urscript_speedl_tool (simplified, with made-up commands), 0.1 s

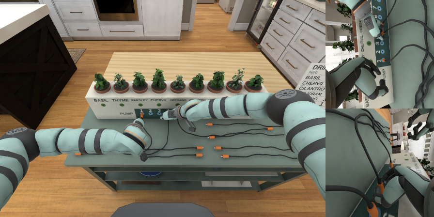R 25 592 447, -3 83 55, -100 0 -5, 2, tips 15 28 89, 16 47 91, 6 37 53. L -133 513 326, -58 77 29, -45 0 -89, 8, tips 14 -25 90, 15 -54 91, 5 -37 62. Base. Head 0 45. Camera 1410, 0 76 65, 100 0 0

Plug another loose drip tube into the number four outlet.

right: speedl(in_tool([-0.008, -0.004, -0.001, 0.00, 0.00, -0.07]), a=5)
right: rq_move(255)
right: set_thumb([0.000, 0.000, 0.000])
right: set_index([0.000, 0.000, 0.000])
right: set_middle([0.000, 0.000, 0.000])
left: speedl(in_tool([0.000, 0.000, 0.000, 0.00, 0.00, 0.00]), a=5)
left: rq_move(230)
left: set_thumb([0.000, 0.000, 0.000])
left: set_index([0.000, 0.000, 0.000])
left: set_middle([0.000, 0.000, 0.000])
set_base([0.000, 0.000, 0.00])
set_head([0.00, 0.00])
